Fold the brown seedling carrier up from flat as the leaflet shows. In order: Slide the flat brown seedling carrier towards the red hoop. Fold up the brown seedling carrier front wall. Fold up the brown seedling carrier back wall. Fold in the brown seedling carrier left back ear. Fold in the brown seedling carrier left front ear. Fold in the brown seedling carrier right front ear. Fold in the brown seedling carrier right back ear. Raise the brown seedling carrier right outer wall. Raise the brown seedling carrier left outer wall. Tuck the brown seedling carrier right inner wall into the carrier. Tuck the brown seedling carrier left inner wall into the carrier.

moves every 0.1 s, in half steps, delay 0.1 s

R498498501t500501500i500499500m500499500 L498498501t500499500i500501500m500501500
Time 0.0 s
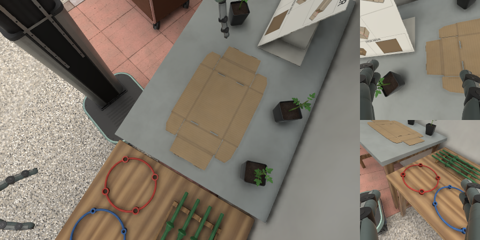C576 R392637227586550514527480406126t500425646i512574647m488574647e308564276 L546619369559581494449531420126t500575645i512426647m488426647e492534439

R511498507496496498500t500509500i500491500m500491500 L510496497503504498500t500491500i500509500m500509500
R532496516491488496500t500512500i500488500m500488500 L523490489511510496500t500488500i500512500m500512500
R554492524484480493500t500511500i500489500m500489500 L537486483517516493500t500489500i500511500m500511500
R562490527480476493500t500508499i500490499m500490499 L543486478518520494500t500491500i500511500m500511500
R568490530477472492500t500507500i500489500m500489500 L548488472520524495500t500493500i500511500m500511500
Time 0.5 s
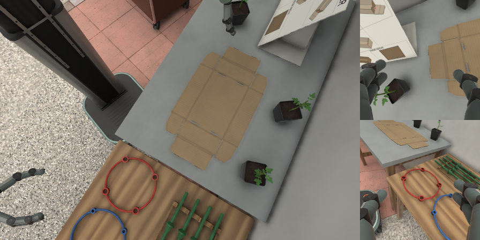C576 R398637230586548517533473409109t500436646i512562647m488562647e311567277 L550618367561579496445538425110t500564646i512437647m488437647e490540438

R573486530474470492500t500506500i500489500m500489500 L552488465522528499500t500494500i500511500m500511500
R579482528472470491500t500506500i500488500m500488500 L550492459523532500500t500494500i500511500m500511500
R583480528470470492500t500507500i500489500m500489500 L552494451524538502500t500494500i500511500m500511500
R582478526468470493500t500507500i500489500m500489500 L548500440523542503500t500493500i500511500m500511500
R585474522465470492500t500508500i500488500m500488500 L548500428521548504500t500492500i500512500m500512500
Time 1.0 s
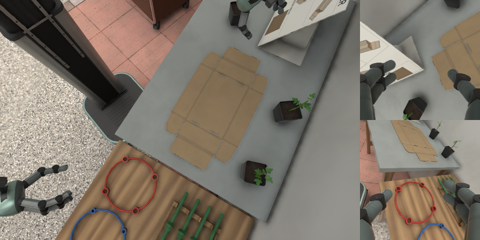C576 R419633238583548528553449432082t500447646i512545647m488545647e324576280 L564616356559580495427551454082t500554646i512454647m488454647e488556427

R585470520465470492500t500509500i500488500m500488500 L546502416519554505500t500491500i500512500m500512500
R583466516465472492500t500509500i500488500m500488500 L545500407517560506500t500491500i500512500m500512500
R581462513464474493500t500509500i500488500m500488500 L540498394514564504500t500491500i500512500m500512500
R579458509465474495500t500509500i500488500m500488500 L536494382509568499500t500491500i500513500m500513500
R577454506465476495500t500512500i500488500m500488500 L530490372507570496500t500489500i500513500m500513500
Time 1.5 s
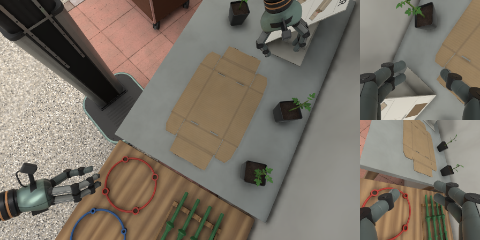C576 R441625243579553533562429466053t500459646i512528647m488528647e342583283 L576617331549585479414551503053t500541646i512471647m488471647e491569403

R574452503465478495500t500512500i500494500m500494500 L526484365503572494500t500488500i500506500m500506500
R567452500466480497500t500512500i500495500m500495500 L519476362500572488500t500487500i500505500m500505500
R561450497467484498500t500513500 L512470366497568483500t500487500
R556450497468486497500t500504499i500495499m500495499 L508466370495564480500t500496499i500505499m500505499
R552450498471488498500t500511496i500489497m500489497 L504462375494562478500t500489496i500510497m500510497
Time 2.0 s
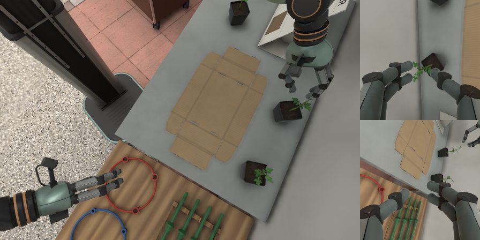C576 R458615243575559530563422497028t500474646i512519647m488519647e361585284 L582613300537582457432556548028t500525646i512481647m488481647e497569374

R542454496476488498500t500504499i500498499m500498499 L498462385494554478500t500495499i500503499m500503499
R536456495478490499500t500510497i500495498m500495498 L495460396492548479500t500489497i500506498m500506498
R524468498484494500500t500499502i500505501m500505501 L493470428494534482500t500501501i500495501m500495501
L495482468t500502501
R499494503 Lt500504502
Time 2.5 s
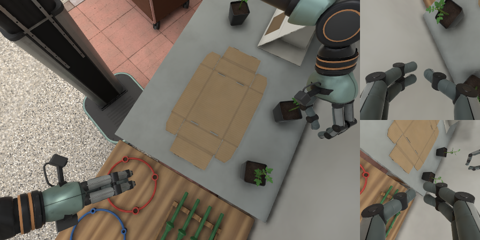C576 R469604242573565524561424520014t500484644i512514645m488514645e374584286 L582604271527574438471568568013t500516644i512486645m488486645e502560355

R497498502i500503501m500503501
hold
hold
hold
R497498499 L496496500
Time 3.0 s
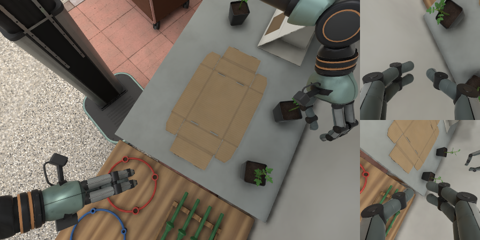C576 R469604242573565524561424520020t500481646i512518646m488518646e375584286 L582604271527573438471568567020t500519645i512482646m488482646e502560355

hold
hold
hold
hold
B500500502
B498498510
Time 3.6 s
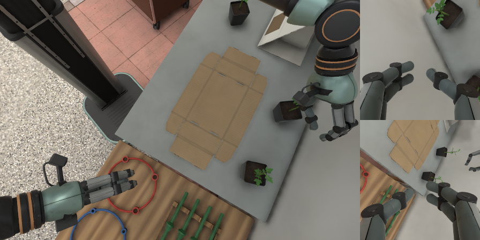C576 R469604242573565524561424520020t500481646i512518647m488518647e374584286 L582604271527573438471568567020t500519645i512482646m488482646e501560355

B494496526
B491493544
B488491557
B487489566
B486489570
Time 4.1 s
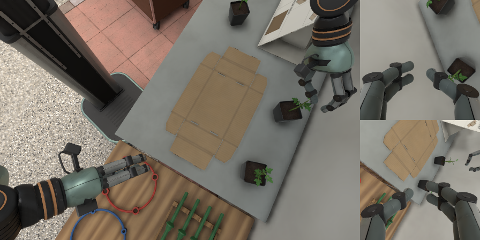C576 R477604251570565531559424526020t500481646i512518647m488518647e378584285 L586604293534573441464568564020t500519645i512482646m488482646e496560368

R497498499 B486489569
B488490560
B490492548
B494495530
B497499513
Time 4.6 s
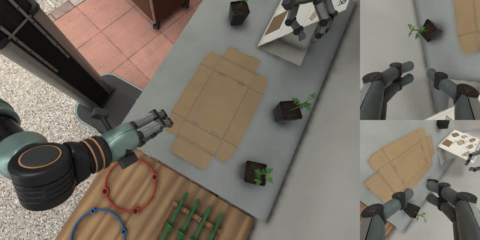C576 R488604274561565546552424539020t500481646i512518647m488518647e385584284 L585604338546573450451568554020t500519645i512482646m488482646e482560391

hold
hold
hold
hold
hold
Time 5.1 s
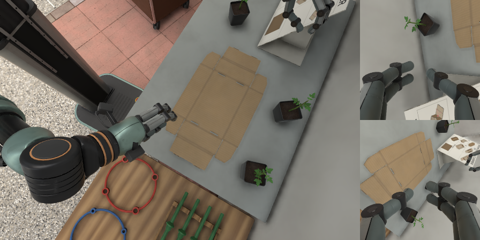C576 R490604276560565547551424540020t500481646i512518647m488518647e386584285 L585604343547573451450568553020t500519645i512482646m488482646e481560394

hold
hold
hold
hold
hold
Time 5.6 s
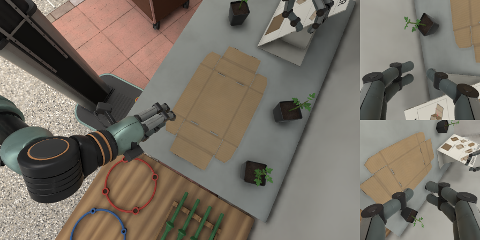C576 R490604276560565547551424540020t500481646i512518647m488518647e385584285 L585604343547573451450568553020t500519645i512482646m488482646e481560394

R496502500 L496500500
R496510500e503512498 L496510500e502510496
R497524499e503526498 L496524500e502524496
R498536501e503538498 L497536499e502536496
R500548500e502542499 L500546500e502540496
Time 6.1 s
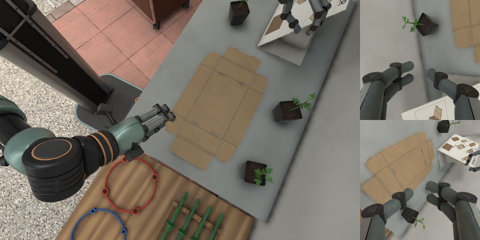C576 R489606276560565547551424540020t500481646i512518647m488518647e385586285 L585607343547573451450568553020t500519645i512482646m488482646e480563394

R498554501e502546499 L498552501e502542496
R497548499e502544499 L497546502e502542496
R496544500e502544499 L496542500e502542496
R496540500e503542498 L497538499e502540496
R498542501e503544498 L497542499e502542496
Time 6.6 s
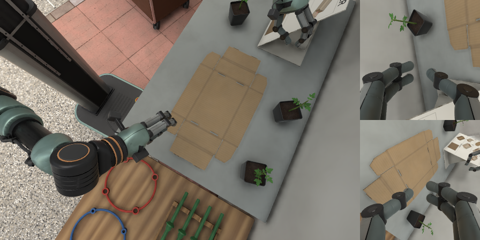C576 R490619276560565547551424540020t500481646i512518647m488518647e385597285 L585619343547573451450568553020t500519645i512482646m488482646e481574394

R498542501e503544498 L497542499e502542496
R498542501e503544498 L498542501e503542498
R497546499e502544499 L497544502e502542496
R497542499e503542498 L497540502e503540498
R497540499e503542498 L496538500e502540496
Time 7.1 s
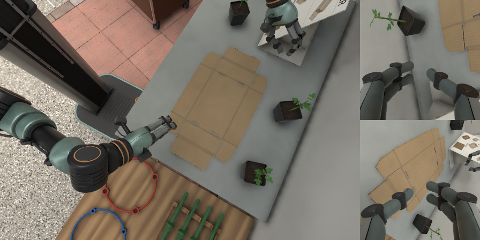C576 R490630276560565547551424540020t500481646i512518647m488518647e385609285 L585631343547573451450568553020t500519645i512482646m488482646e481585394

R497538499e503542498 L497536499e502540496
R497540499e503542498 L497540499e502540496
R498540501e503542498 L497542499e502540496
R498536501e503542498 L497534499e503540498
R498524501e505538497 L498522501e502536499
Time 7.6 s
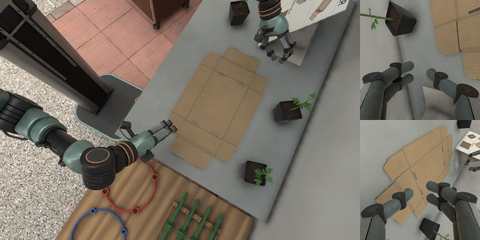C576 R489641276560565547551424540020t500481646i512518647m488518647e385620285 L585642343547573451450568553020t500519645i512482646m488482646e481596393

hold
hold
hold
hold
hold
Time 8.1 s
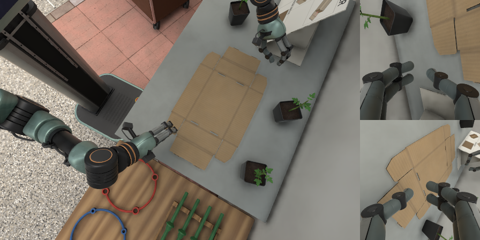C576 R490644276560565547551424540020t500481646i512518647m488518647e386625285 L585645343547573451450568553020t500519645i512482646m488482646e481601394

R500536500 L497534499
R502568499 L497566499
R499580498500498500500 L496578500
R499558498 L498558501
R497534499 L497534502
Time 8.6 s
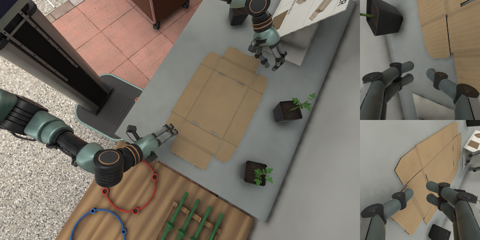C576 R490655276560564548550424540020t500481646i512518647m488518647e385625285 L585655343547573451450568553020t500519645i512482646m488482646e481600392

L496510500
hold
hold
hold
hold
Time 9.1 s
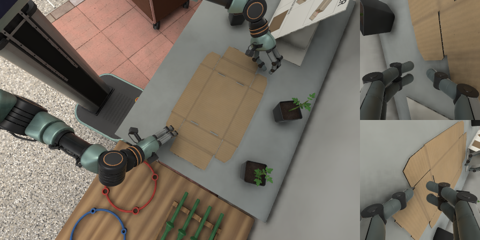C576 R490660276560565548550424540020t500481646i512518647m488518647e384625285 L585660343547573451450568553020t500519645i512482646m488482646e482600391

R503506501 L496504500
R505512501 L492512498
R508514502 L486514496
R512510505 L482508497
R515504505 L479502496
R517500506 L479500496
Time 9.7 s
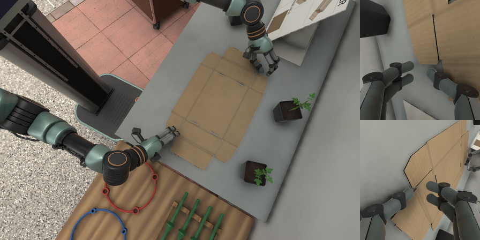C576 R492662276559565548550424540020t500481646i512518647m488518647e386624285 L583663342547573451450568553020t500519645i512482646m488482646e480601391

R515498505 L481498495
R509498504 L479498496
R488498500 L467498491498508501500
R466500497500502500500t500501500 L453500490498518501500t500501500
R450502494 L445500488498524501500
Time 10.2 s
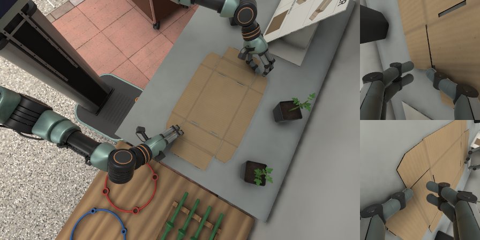C576 R494662277559565548550424541022t500480646i512518647m488518647e388624285 L578663341547573450451568554019t500518645i512482646m488482646e475606393

R444500491500502500500 L444498491500524500500t500503501
R444498491498502501500 L444498491500524500500
R444498491 L443500489500526500500t500504501
R442498492 L441500490498528501500
R441500490499500503500 L438500490498528501500t500504501
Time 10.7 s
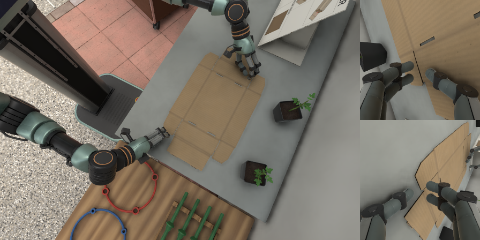C576 R483663275560566546552425540020t500481645i512518647m488518647e376626285 L566663339537573442461568562018t500518645i512482646m488482646e469612398

R439498491499502503500 L437500491498528501500
R439498491 L437500491500528500500t500504502
R438500490498502501500 L437502491500528500500
R440500489 L437502491498528501500t500504502
R441500490499502503500 L437502491498528501500
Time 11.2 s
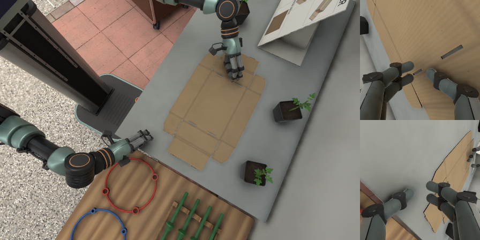C576 R466663273559567544553426540020t500481645i512518647m488518647e360626282 L549662335521573434479569570019t500518645i512482646m488482646e463616402

R442500492 L438502490498528501500
R442498492 L441502490500526500500t500505501
R444500491498502501500 L441502490501526502500
R444500491 L441502490499526503500t500506501
R447498492 L443502489498526501500
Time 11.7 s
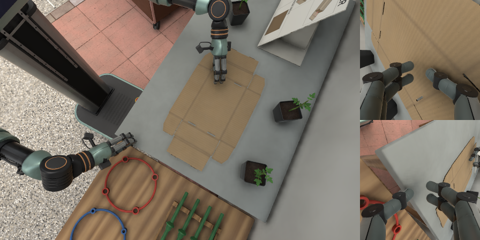C576 R452663270559568543555427540020t500481645i512518647m488518647e344622276 L534662333505572431496569572019t500518645i512482646m488482646e457618404

R448498493499500503500 L447502492500524500500
R452500493 L449502492500522500500t500505502
R466500494 L468504497499514503500t500505502
R480498498 L491504501499506503500
R482494497 L515500505
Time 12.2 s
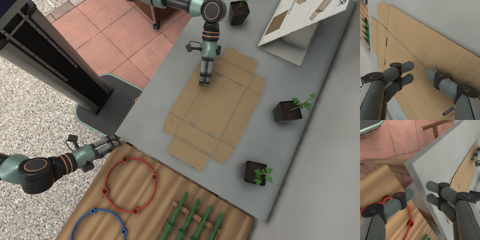C576 R440663268558570542557428541020t500481645i512518647m488518647e331615269 L522662331492572431509569571019t500519645i512482646m488482646e454620403

R475492493 L526496508
R478488494 L525490507
R486486499 L515486505
R494488501
Lt500498499
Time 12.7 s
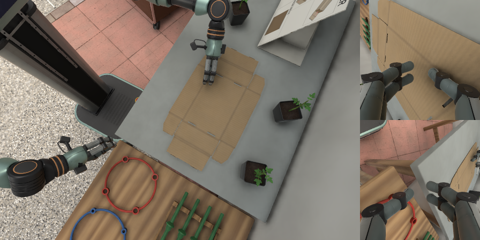C576 R435661267558570542557428540020t500481645i512518647m488518647e325610263 L526661332491572431509569571024t500523647i512482646m488482646e458618403

Lt500496499
hold
R501498502 L503494501498496501500t500497499
R511486503 L518478503496478514500
R521474504 L535464508493458527500
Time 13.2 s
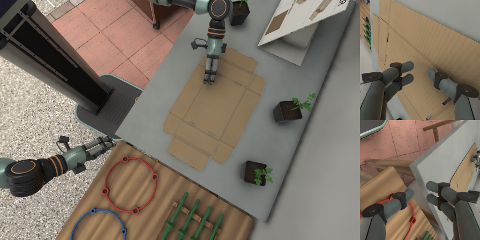C576 R435660267558569542556428540020t500481645i512518647m488518647e325609263 L526660332491572431508570571021t500520646i512482646m488482646e458618403

R534468506501500497500 L547464510490446534500
R542468508 L550474510489444537500
R552472509501498497500 L549480509489444537500
R557478511 L547484510488444535500
R563482512502498499500 L547486510489444537500
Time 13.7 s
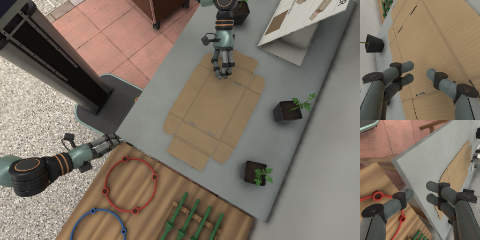C576 R444654268559568543555427540020t500481645i512518647m488518647e333615266 L538653334503565424459570558020t500519645i512482646m488482646e462616407

R567482512502498499500 L547488510489444537500
R567486512501498497500 L546490508491444536500
R564490511501498497500 L546494508491444536500
R564494511 L548494507491442536500
R562500510502498499500 L548496507490444534500
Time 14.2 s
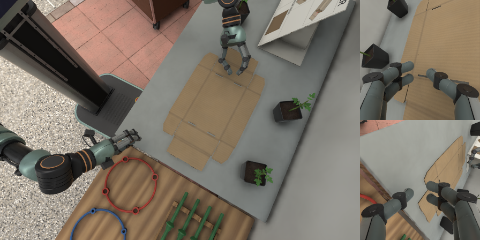C576 R461650271559567545553426540020t500481645i512518647m488518647e354625276 L551651336521562424418553521020t500519645i512482646m488482646e463615408

R564504511501498497500 L551500508490444534500
R567506512501498497500 L556502509491444536500
R564508511 L560504507491444536500
R562510510501500497500 L562506508489444537500
R552514509501500497500 L555510507489444537500
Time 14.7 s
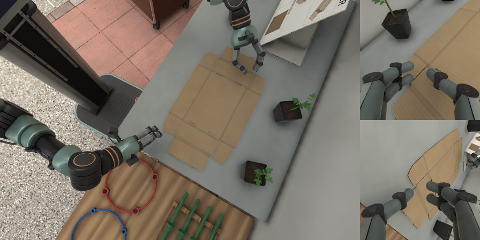C576 R479652274559566547552425540020t500481645i512518647m488518647e374626283 L565652338537565433407525473020t500519645i512482646m488482646e468612403

R541516506 L548512507491444536500
R525518504502500499500 L533514504491442536500
R511522503 L519516501490448531500
R503526501 L504528500495466519500
R501528502 L497540499
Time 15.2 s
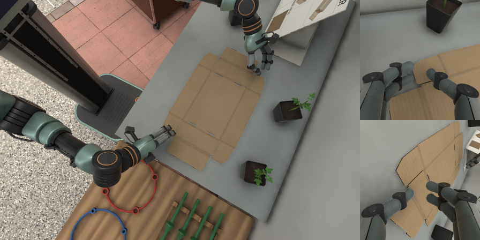C576 R488656276560564548551424540020t500481645i512518647m488518647e382625285 L576655340544571445425496434020t500519645i512482646m488482646e475607395

R501524502 L493536500
R501518502 L495520499500500500500
R500512500 L496512500
L497506499
R497500499 L497502499
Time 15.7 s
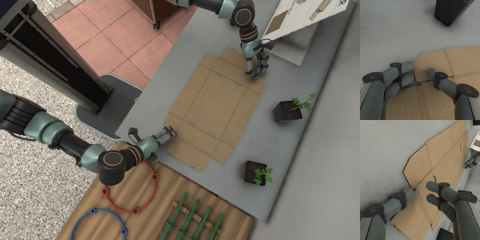C576 R489663276560564548551423540020t500481645i512518647m488518647e383625285 L576664339545573449433490427020t500519645i512482646m488482646e475607393

Lm500499501
hold
R500500500
hold
L496502500
R504500502t500499500 L490502499m500498501
R510500506 L483502498
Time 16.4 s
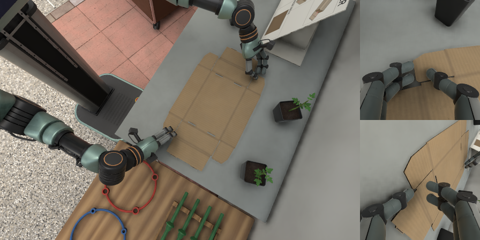C576 R489663276560564548551423540020t500482645i512518647m488518647e383625285 L576664339545573449433491427019t500519645i512482646m488483646e475607392

R515500505 L479502496
R509500504 L477504497
R486500499 L465504495498506501500m500500501
R460500495498500501500t500498501 L449504492498512501500
R445500493 L438504492501514502500
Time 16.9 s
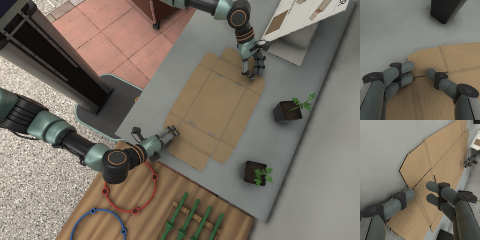C576 R490663277560564548551423540019t500482645i512518647m488518647e384625286 L572663338545573448432491428021t500519645i512482646m488480647e471610394

R447498492498502501500t500497501 L440504493501514502500m500502500
R464500493t500497501 L458506495499510503500
Lm500503499
Rt500497501 Lm500503499
hold
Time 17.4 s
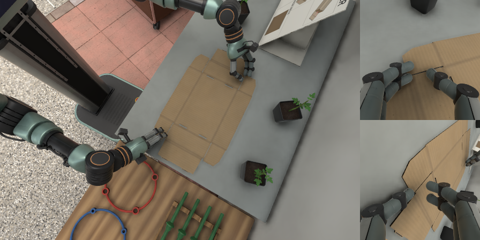C576 R481663275560565546552424540019t500482645i512518647m488518647e375626285 L562663337541573445425491434021t500519645i512482646m488480648e464615398

R503496498503502501500 Lm500503499
R516476491515518505500t500496501 Lm500503499
R529456483528536512500
R541456479537546516500t500499500
R541472479538548517500t500502499
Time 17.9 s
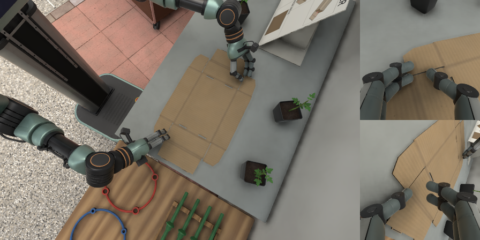C576 R484659273563564545559424526023t500479646i512518647m488518647e377626284 L562664337540573445425491434020t500519645i512482646m488482646e464615398

R541482479540548516500
R540486477541550518500
R540490477539550519500
R540492477539550519500
R541492479538550517500
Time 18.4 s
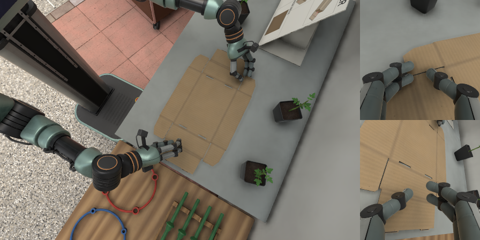C576 R495654267570560537571435472021t500480645i512518647m488518647e383625282 L562664337540573444425491434020t500519645i512482646m488482646e464615398

R543496478538550517500
R546498476538550517500 Lm500502500
R547500473538550517500
R550500471538550517500
R553502472538550517500 L496502500
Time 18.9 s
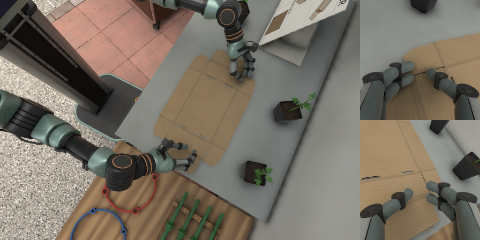C576 R505654262575561527559460430021t500480645i512518647m488518647e392622282 L562664337540573444425491434020t500519645i512482646m488482646e464615398

R549506474538550517500 L496498500m500502500
R546508476540552516500 L497494499m500502501
R531510482538550517500 L509492504
R521512488535546517500 L523490508
R507526496522530510500 L525492507m500499500
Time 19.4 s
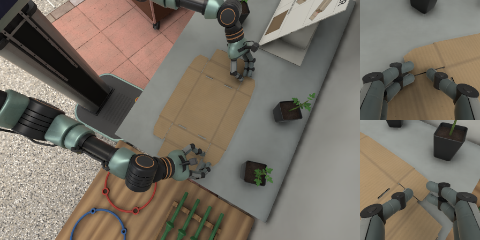C576 R518656255574565516524496403021t500480645i512518647m488518647e404617280 L562663337540573444425490434019t500519645i512482646m488483647e465615398

R498538501 L517496506
R492534502 L506504503m500498499
R492522502 L498508501
R494514501 L495512499
R496512500 L496512500
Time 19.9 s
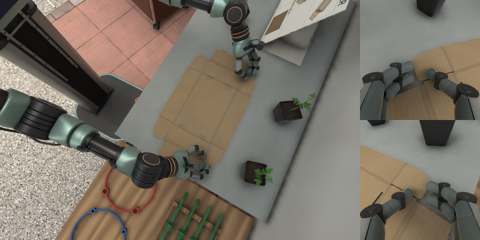C576 R520664254572568512507510401021t500480645i512518647m488518646e405616281 L567664338540573444425490434019t500519645i512482646m488483646e468612397

hold
R497512502 Lm500499501
hold
hold
R490506503 L487506498m500498502
R486504504m500503502 L481504495
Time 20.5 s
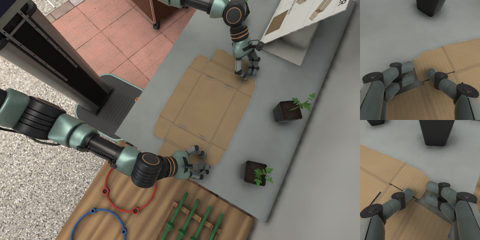C576 R520664254573567511507509401020t500480645i512518647m488517646e405616280 L567664338540572444425491434019t500519645i512482646m488483646e469612396

R483504503 L477504492
R481504504501498502500 L474506494
R468504500501496502500 L464506493499506503500
R452504498501492502500 L452506493499510503500m500502500
R443504494502490503500 L443506494501514502500
